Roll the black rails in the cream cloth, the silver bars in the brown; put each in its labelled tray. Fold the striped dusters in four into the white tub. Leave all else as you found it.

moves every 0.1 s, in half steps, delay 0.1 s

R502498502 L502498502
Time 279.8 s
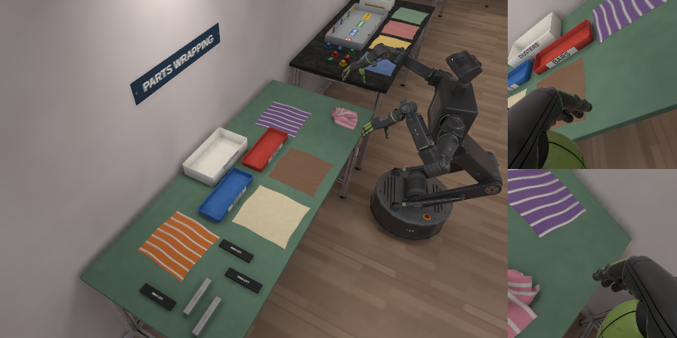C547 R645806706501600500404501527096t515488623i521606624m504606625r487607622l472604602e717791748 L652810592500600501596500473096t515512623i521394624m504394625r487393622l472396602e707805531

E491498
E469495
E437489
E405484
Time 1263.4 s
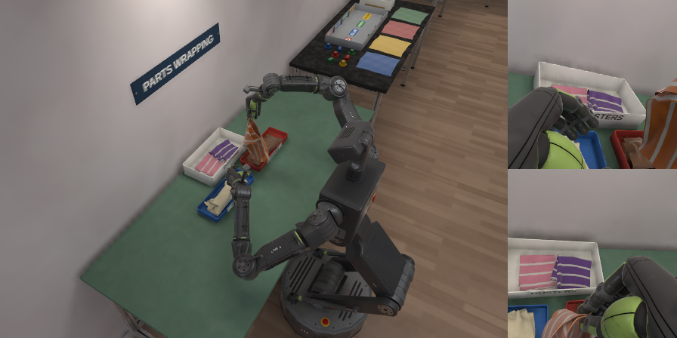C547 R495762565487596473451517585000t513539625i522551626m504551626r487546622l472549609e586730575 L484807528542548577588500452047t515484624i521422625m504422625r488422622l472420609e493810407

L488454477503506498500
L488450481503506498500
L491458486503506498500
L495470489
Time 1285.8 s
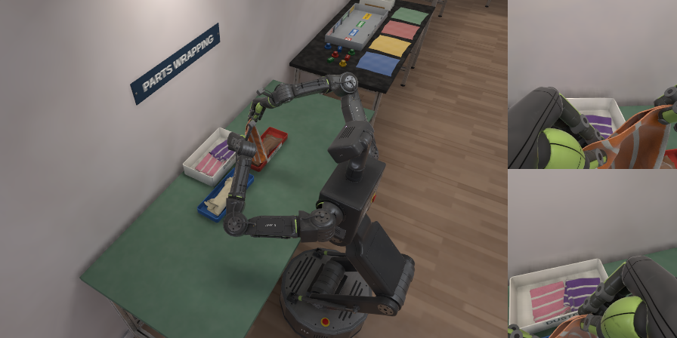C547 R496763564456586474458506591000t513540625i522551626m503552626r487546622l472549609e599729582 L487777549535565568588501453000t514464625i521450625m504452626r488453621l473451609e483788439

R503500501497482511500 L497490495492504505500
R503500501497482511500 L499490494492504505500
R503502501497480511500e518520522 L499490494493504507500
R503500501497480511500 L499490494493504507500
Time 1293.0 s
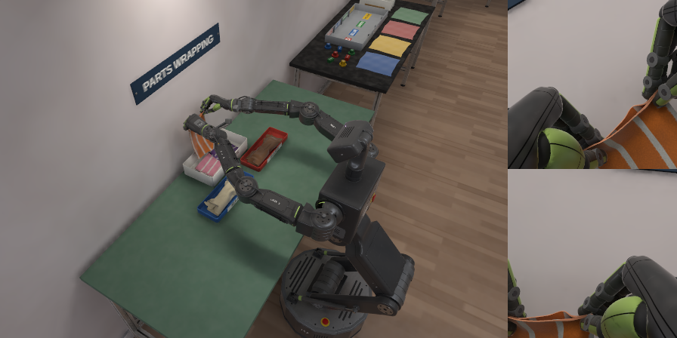C547 R436780598420558484442435549000t513540625i522550626m503552626r487546622l472549609e564769581 L425782579455571554560569459000t514463625i521450625m504452626r488453621l473451609e493779474

R499518503501500502500 L494522499501498502500
R502518503501500502500 L496520498502498503500
R504514502e497524499 L498516497
R506510501501502502500e500526504 L500510496
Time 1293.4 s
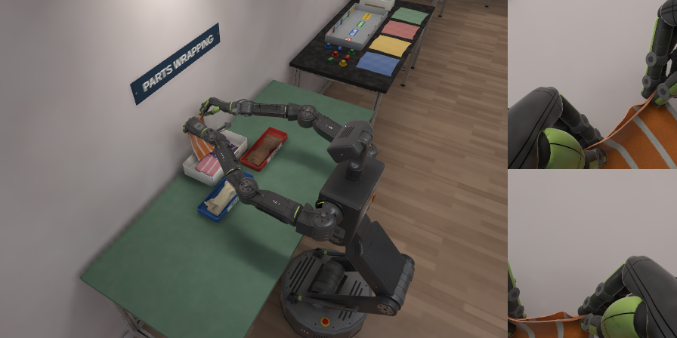C547 R435784599420558485443433548000t513540625i522550626m503552626r487546622l472549609e562771580 L423786580454570554559570460000t514463625i521450625m504452626r488453621l473451609e494783475

R507504500 L501504494
hold
hold
hold
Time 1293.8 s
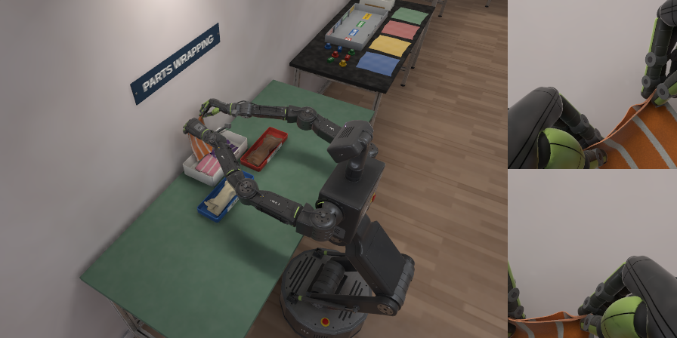C547 R435785599419557485444433548000t513540625i522550626m503552626r487546622l472549609e562775580 L423787580453570554559570460000t514463625i521450625m504452626r488453621l473451609e494784475

hold
hold
hold
hold
hold
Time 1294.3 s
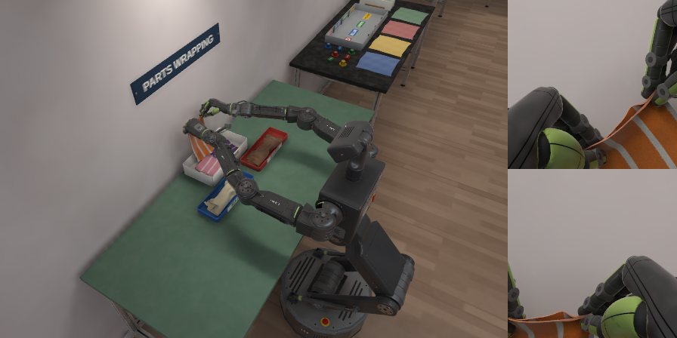C547 R435785599419557485444433548000t513540625i522550626m503552626r487546622l472549609e562775580 L423787580453570554559570460000t514463625i521450625m504452626r488453621l473451609e494784475

hold
hold
hold
R508498497498500501500 L499502494
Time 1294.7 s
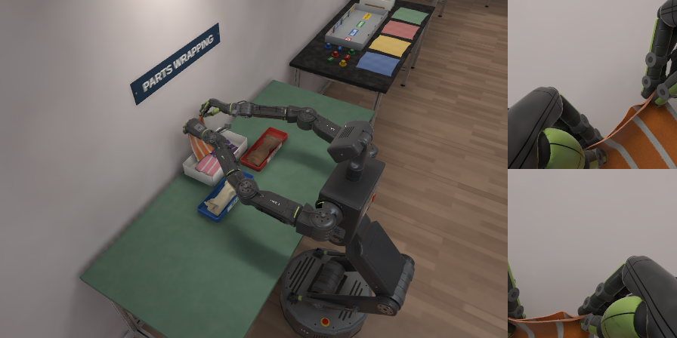C547 R435785599419557485444433548000t513540625i522550626m503552626r487546622l472549609e562775580 L423787580453570554559570460000t514463625i521450625m504452626r488453621l473451609e494784475

R507500496 L497504492503502501500
R504504495497500499500 L496510490
R505506492 L498514489502500499500
R510510489496500498500 L504516488501500497500
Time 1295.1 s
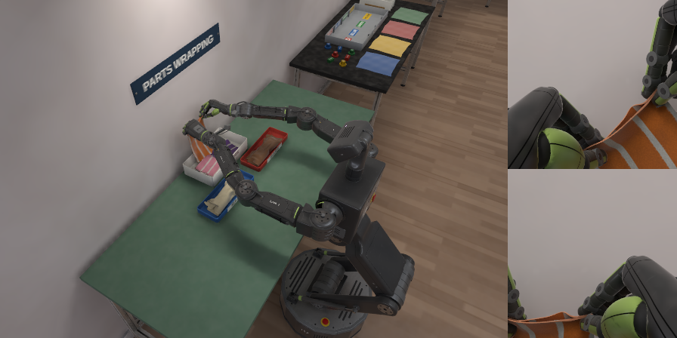C547 R434787599420557484443434549000t513540625i522550626m503552626r487546622l472549609e561775580 L423789579454569556558571460000t514463625i521450625m504452626r488453621l473451609e494785475

R518516491494500494500e513538518 L511514488499500494500e495502489
R527512490493500493500 L519512486495500492500e490494485
R532506487492500491500 L526508481492500491500
R537502479491502489500 L532504475493500488500
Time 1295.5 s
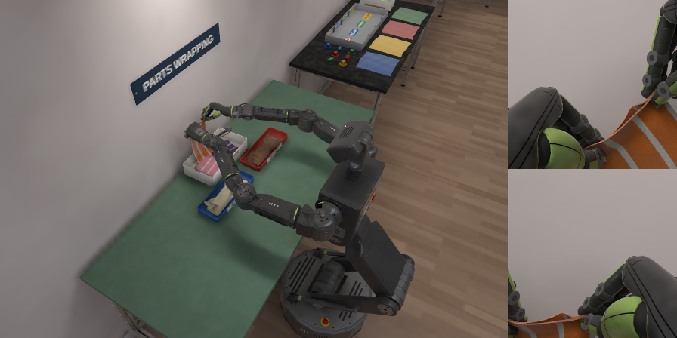C547 R438790596423561481440440552000t513540625i522550626m503552626r487546622l472549609e565782585 L426793577458573553562566458000t514463625i521450625m504452626r488453621l473451609e491786470

R542498476490502488500 L533498474491500486500
R540500477490500488500 L532502475489500486500
R535502480491498489500 L530504476490500488500
R532504483492498491500 L528506480493500488500
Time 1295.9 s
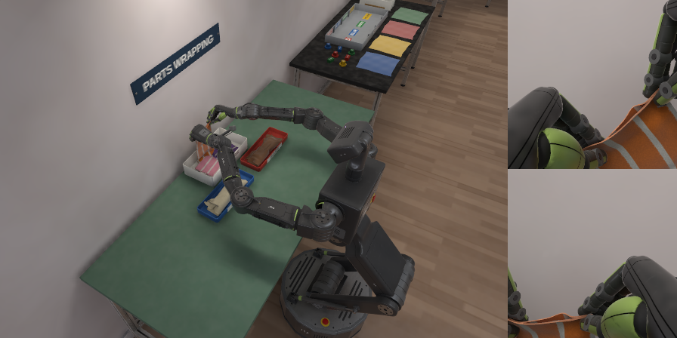C547 R445791592428565478436448556000t513540625i522550626m503552626r487546622l472549609e571783590 L433794573465580549568558455000t514463625i521450625m504452626r488453621l473451609e489785466

R528506485492500491500 L523504481494500490500
R523504488493500493500 L519504486495500492500
R516500492494500494500 L514502489496500493500
R510498496
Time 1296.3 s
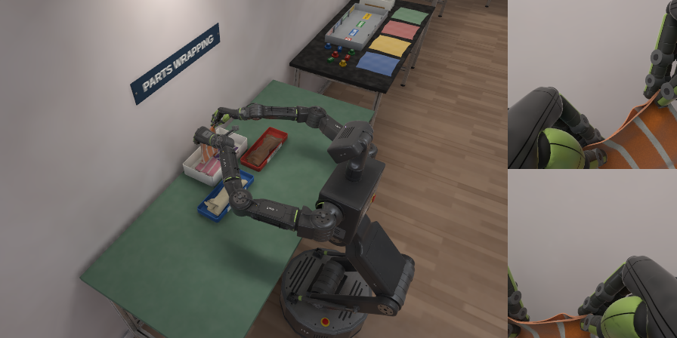C547 R450793589432568474433455559000t513540625i522550626m503552626r487546622l472549609e574783593 L437796570470584546572551453000t514463625i521450625m504452626r488453621l473451609e488784462

hold
hold
R504496500
hold
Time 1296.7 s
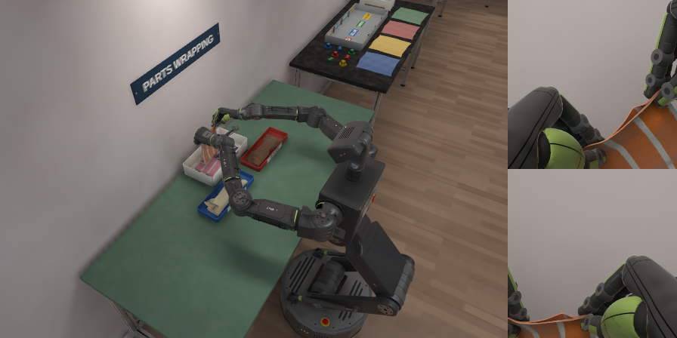C547 R450793589432568473432456559000t513540625i522550626m503552626r487546622l472549609e575782593 L438796569471585545572550452000t514463625i521450625m504452626r488453621l473451609e488784462

hold
hold
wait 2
R508498497499500498500 L506500494497502499500
R511500495498500497500 L509502492496502498500
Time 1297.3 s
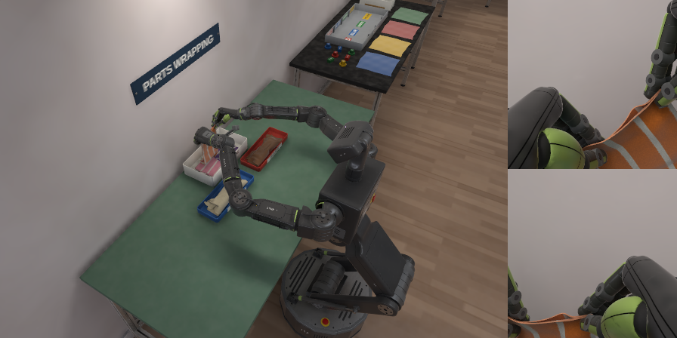C547 R450793589432569473432456559000t513540625i522550626m503552626r487546622l472549609e575782593 L438796569471585545572550452000t514463625i521450625m504452626r488453621l473451609e488784462

R515502493497500495500 L512504490497500495500
R515504490497500495500 L514506489496500493500
R515506490496500493500 L514508489494500494500
R514508491494500494500 L512508490494500494500
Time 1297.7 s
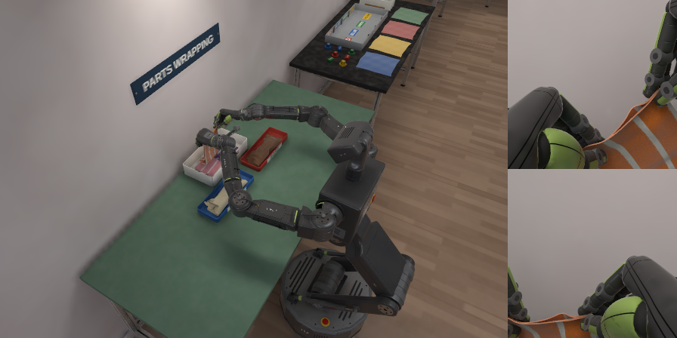C547 R453794587435570471431460560000t513540625i522550626m503552626r487546622l472549609e576782594 L441797568475587542574545450000t514463625i521450625m504452626r488453621l473451609e487784461

R514508491494500494500e507496503 L512510490496500493500
R513512494496500493500e507494503 L514512491497500495500
R513512494496498493500 L512512493497500495500
R512512493497498495500 L509512492496500493500
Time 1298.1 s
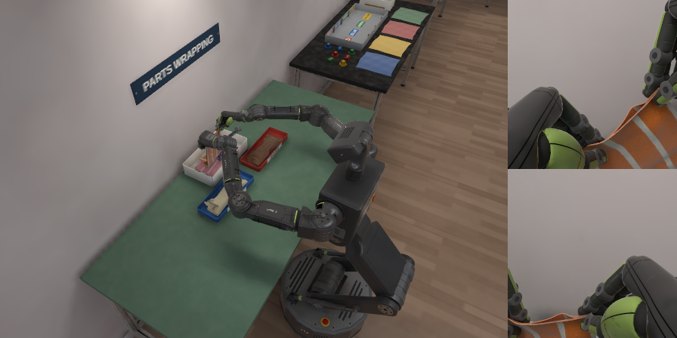C547 R455797586438572468429466562000t513540625i522550626m503552626r487546622l472549609e578782595 L443800566479589539576541449000t514463625i521450625m504452626r488453621l473451609e487784460

R510516494497500495500 L509518492496500493500
R508514495495500496500 L507516493497500495500
R508512495495500496500 L506512494496500498500
R507508496498500497500 L504506495496500498500
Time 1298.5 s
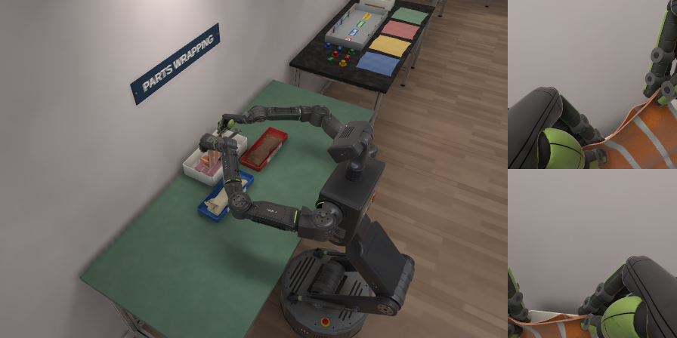C547 R457801584441573465427471562000t513540625i522550626m503552626r487546622l472549609e579783595 L445804565483591537577536448000t514463625i521450625m504452626r488453621l473451609e487785459

L505502497
hold
hold
L501498497
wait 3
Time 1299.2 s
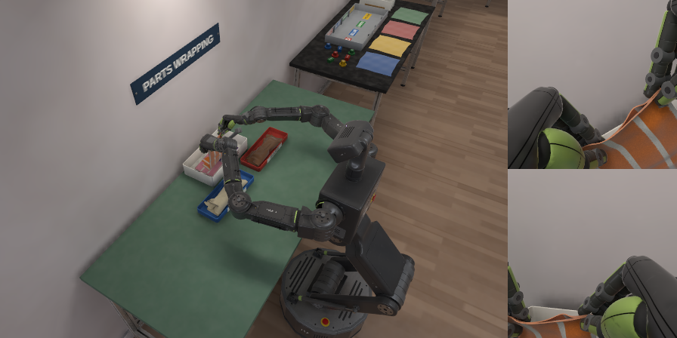C547 R457802584442574465427472563000t513540625i522550626m503552626r487546622l472549609e579783596 L445805565483592535578534447000t514463625i521450625m504452626r488453621l473451609e487786460

hold
R506500499499500498500 L505502497499500498500
R510506496498500497500 L510506496500500496500
R514512496497502495500 L514510496499500494500
R516514495495502496500 L516514495497500495500
R516514495494500494500 L516514495497500495500
